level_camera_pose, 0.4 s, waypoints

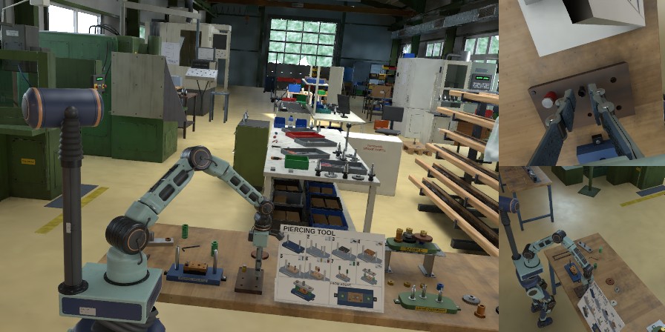R 100 844 1692, 0 100 0, -8 0 -100, 24. Base. Camera 906, 2 23 97, 100 -8 0
R525711673500600500492500400024 B500500500

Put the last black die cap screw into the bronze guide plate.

R525712673
